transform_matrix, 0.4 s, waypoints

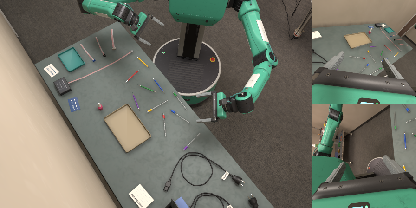R 405 -196 283, -2 79 -61, 65 -45 -61, 110. L 782 79 266, 4 -86 -50, -98 -12 13, 110. Camera 1372 -21 1472, -43 -8 -90, -17 99 0
right matrix: 0.756 0.655 -0.022 0.405 0.415 -0.452 0.790 -0.196 0.507 -0.606 -0.613 0.283; gripper: 0.110
left matrix: 0.178 -0.983 0.039 0.782 -0.489 -0.123 -0.863 0.079 0.854 0.135 -0.503 0.266; gripper: 0.110

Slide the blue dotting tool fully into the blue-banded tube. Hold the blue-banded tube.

right matrix: 0.723 0.688 0.066 0.421 0.414 -0.507 0.756 -0.195 0.554 -0.519 -0.651 0.250; gripper: 0.074
left matrix: 0.106 -0.994 -0.033 0.773 -0.535 -0.029 -0.844 0.067 0.838 0.107 -0.535 0.236; gripper: 0.075
